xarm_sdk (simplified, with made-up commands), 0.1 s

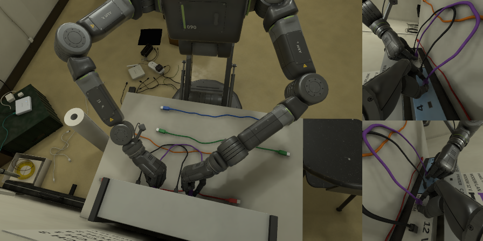R 648 -96 853, 64 -1 -77, 9 99 6, 3, tips 15 33 124, 17 57 125, 7 45 63, -11 43 56, -22 41 51. L 653 30 852, 69 -7 -72, 8 100 -2, 4, tips 16 -32 123, 17 -57 125, 7 -45 63, -10 -43 56, -22 -41 51. Camera 757 89 1653, -41 -15 -90, -17 98 -9
right.set_servo_cartesian([648.2, -95.7, 853.0, 175.4, 39.6, 171.9])
right.set_gripper_position(23)
right.move_thumb(15.3, 33.4, 124.1)
right.move_index(17.4, 57.4, 124.6)
right.move_middle(6.7, 44.7, 63.2)
right.move_ring(-10.5, 43.3, 56.1)
right.move_little(-22.0, 41.4, 51.0)
left.set_servo_cartesian([652.8, 30.2, 851.8, -178.8, 44.3, 176.1])
left.set_gripper_position(32)
left.move_thumb(16.0, -32.3, 123.5)
left.move_index(16.6, -56.6, 125.0)
left.move_middle(6.5, -45.2, 62.9)
left.move_ring(-10.2, -43.1, 56.1)
left.move_little(-21.7, -41.3, 50.9)

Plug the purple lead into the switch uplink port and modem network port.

right.set_servo_cartesian([642.4, -95.8, 852.3, 175.3, 39.4, 171.9])
right.set_gripper_position(0)
right.move_thumb(16.3, 47.4, 119.6)
right.move_index(18.3, 44.9, 120.1)
right.move_middle(6.7, 44.7, 63.4)
right.move_ring(-10.2, 43.0, 56.4)
right.move_little(-21.4, 41.4, 51.7)
left.set_servo_cartesian([653.5, 30.4, 851.3, -178.9, 44.2, 176.0])
left.set_gripper_position(0)
left.move_thumb(16.5, -44.3, 119.7)
left.move_index(18.1, -44.8, 120.6)
left.move_ring(-10.5, -42.6, 56.0)
left.move_little(-20.9, -40.5, 51.5)
